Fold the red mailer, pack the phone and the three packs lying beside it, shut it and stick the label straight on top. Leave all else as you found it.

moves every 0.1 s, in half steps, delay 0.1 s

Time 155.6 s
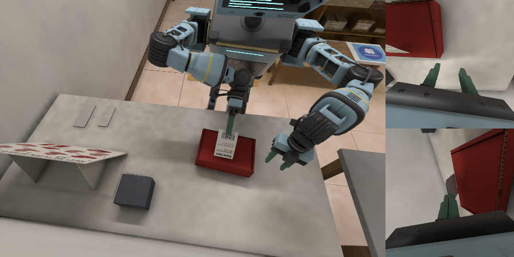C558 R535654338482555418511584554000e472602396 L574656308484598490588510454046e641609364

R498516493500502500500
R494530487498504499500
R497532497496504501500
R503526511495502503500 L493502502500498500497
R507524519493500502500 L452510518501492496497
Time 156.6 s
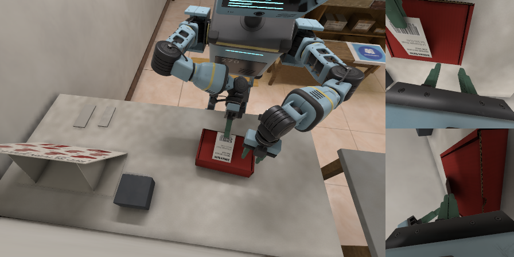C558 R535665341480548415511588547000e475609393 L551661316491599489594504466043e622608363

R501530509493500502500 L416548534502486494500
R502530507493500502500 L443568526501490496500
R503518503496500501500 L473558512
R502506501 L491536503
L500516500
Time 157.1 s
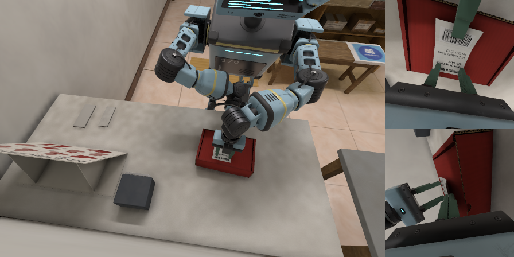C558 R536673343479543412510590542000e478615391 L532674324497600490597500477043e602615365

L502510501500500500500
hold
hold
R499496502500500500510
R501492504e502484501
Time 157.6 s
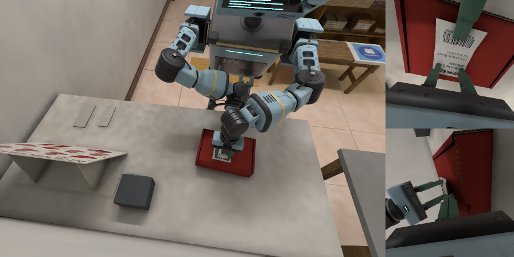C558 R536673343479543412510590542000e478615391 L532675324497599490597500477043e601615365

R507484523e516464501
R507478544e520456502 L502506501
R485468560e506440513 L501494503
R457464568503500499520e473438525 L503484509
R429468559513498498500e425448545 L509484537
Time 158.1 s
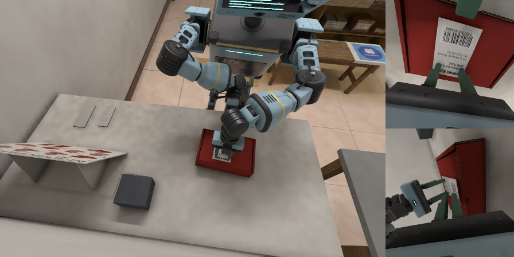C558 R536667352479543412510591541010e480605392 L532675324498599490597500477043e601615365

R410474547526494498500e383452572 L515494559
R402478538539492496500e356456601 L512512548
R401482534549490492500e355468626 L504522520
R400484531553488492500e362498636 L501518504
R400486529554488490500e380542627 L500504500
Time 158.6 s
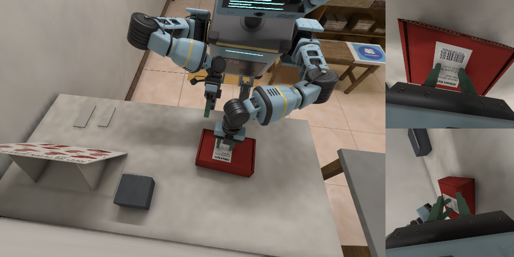C558 R512661365486565426509576565030e450593414 L534675334497599490597500477043e608613364

R397490526554488490500e401568611 L501494503
R400496525549488492500e431558591 L503484509
R436498517531490495500 L509484537
L516496562
R499500502 L513512550
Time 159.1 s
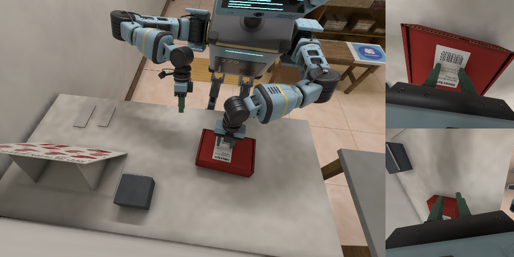C558 R488658371498591459506542591030e428605441 L535673337497599490597500477043e610611363

L506522521
L499518504
L500508500
L500506500500500500500
hold
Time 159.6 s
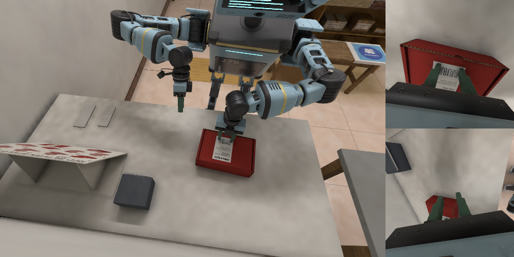C558 R488658371498591459505541591030e428605441 L537676344497599490597500477043e613611363

hold
L500508500
L500510500
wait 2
L500470500
L500432500500502500500e499458508
L504426499501512498500
L515450500503524497500
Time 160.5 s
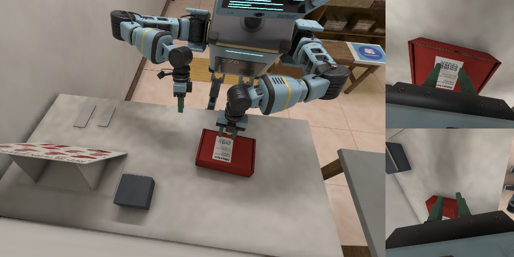C558 R488658371498591459505541591030e428605441 L537667344498599490597500476043e614607364

L537466497505532497500
L560472496505536497500
L585478498505538497500
L606482496505540497500
L630484495506540496500
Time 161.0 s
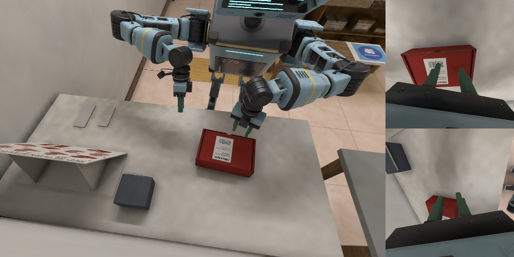C558 R488658371498591459505541591030e428605441 L552659343498600495584499446043e626604364

L649488495506538496500
L668492493506538496500e642512535
L670496493506536496500e636510548
L608498497505522497500
L540500500503508499500
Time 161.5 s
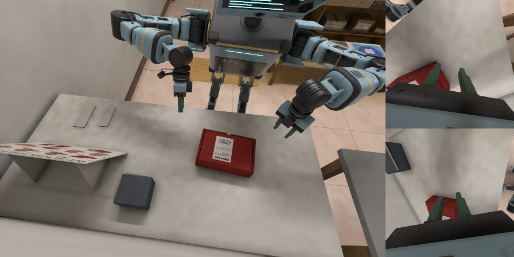C558 R488658371498591459505541591030e428605441 L593656342499600499561500421043e661606371

L500500500501502498500
hold
hold
hold
hold
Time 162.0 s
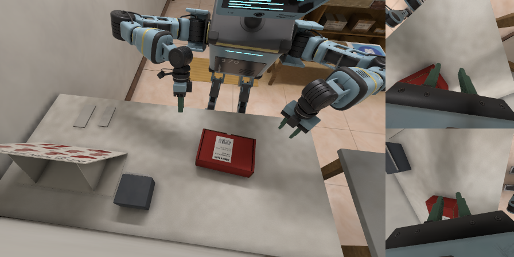C558 R488658371498591459505541591030e428605441 L595656342500600500560500420043e665606373

L500500500
hold
hold
hold
hold
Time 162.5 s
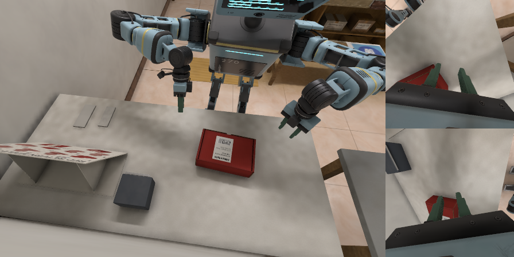C558 R488658371498591459505541591030e428605441 L595656342500600500560500420043e665606373

hold
hold
hold
hold
hold
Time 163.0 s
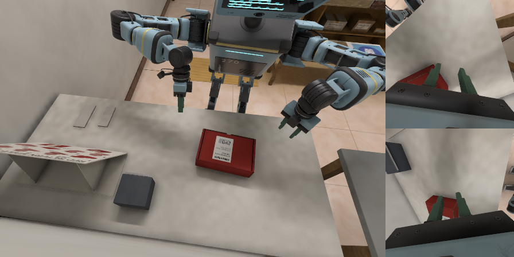C558 R488658371498591459505541591030e428605441 L595656342500600500560500420043e665606373

done
